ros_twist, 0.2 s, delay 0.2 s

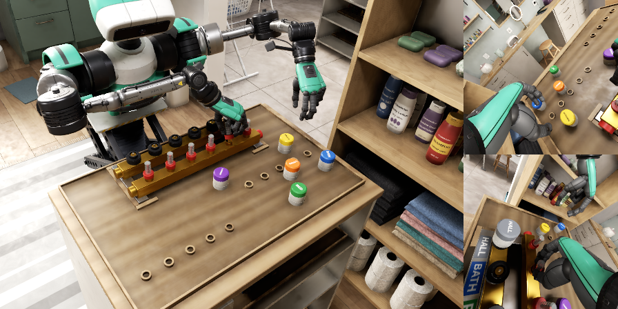R 478 121 958, 1 1 -100, 49 87 1, 13, tips 16 33 124, 23 58 124, 7 64 125, -10 43 56, -22 42 51. L 573 307 1023, 0 -1 -100, -94 33 0, 47, tips 15 -16 124, 24 -78 125, 6 -78 125, -10 -40 66, -21 -39 59. Base. Camera 1216 -487 1707, -57 49 -66, 60 80 6

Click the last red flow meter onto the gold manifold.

right_twist: {linear: {x: 0.003, y: 0.007, z: 0.007}, angular: {x: 0.00, y: 0.00, z: 0.00}}
right_gripper: {position: 0.001}
right_thumb: {thumb_x: -0.003, thumb_y: -0.006, thumb_z: 0.005}
right_index: {index_x: 0.003, index_y: 0.005, index_z: 0.000}
right_middle: {middle_x: 0.000, middle_y: 0.000, middle_z: 0.000}
right_ring: {ring_x: 0.000, ring_y: 0.000, ring_z: 0.000}
right_little: {little_x: 0.000, little_y: 0.000, little_z: 0.000}
left_twist: {linear: {x: 0.000, y: 0.000, z: 0.000}, angular: {x: 0.00, y: 0.00, z: 0.00}}
left_gripper: {position: 0.048}
left_thumb: {thumb_x: 0.000, thumb_y: 0.000, thumb_z: 0.000}
left_index: {index_x: 0.000, index_y: 0.000, index_z: 0.000}
left_middle: {middle_x: 0.000, middle_y: 0.000, middle_z: 0.000}
left_ring: {ring_x: 0.000, ring_y: 0.000, ring_z: 0.000}
left_little: {little_x: 0.000, little_y: 0.000, little_z: 0.000}
cmd_vel: {linear: {x: 0.000, y: 0.000}, angular: {z: 0.00}}
